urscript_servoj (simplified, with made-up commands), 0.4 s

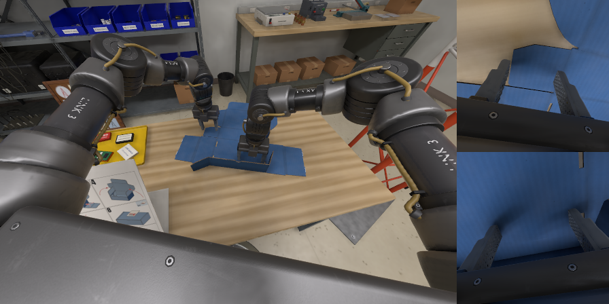R joints 96 0 -114 88 -67 6 -3, 503 -19 15, 1 0 -100, 2 -100 0, 90. L joints 98 14 -125 64 -59 23 -34, 644 200 27, 1 -7 -100, 3 -100 7, 60. Torso joints 675. Base. Head 10 54. Camera 118 12 563, 59 10 -80, 17 -98 0
right: servoj([1.6719, -0.0060, -1.9824, 1.5357, -1.1626, 0.1075, -0.0465])
right: rq_move(46)
left: servoj([1.7098, 0.2388, -2.1899, 1.1176, -1.0253, 0.4055, -0.5905])
left: rq_move(117)
set_torso([0.675])
set_base([0.000, 0.000, 0.0000])
set_head([0.1748, 0.9339])

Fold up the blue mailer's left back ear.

right: servoj([1.6419, -0.0177, -2.0024, 1.5048, -1.1453, 0.0966, -0.0634])
right: rq_move(44)
left: servoj([1.6933, 0.2241, -2.2039, 1.0701, -1.0182, 0.4263, -0.6128])
set_torso([0.674])
set_base([0.000, 0.000, -0.0001])
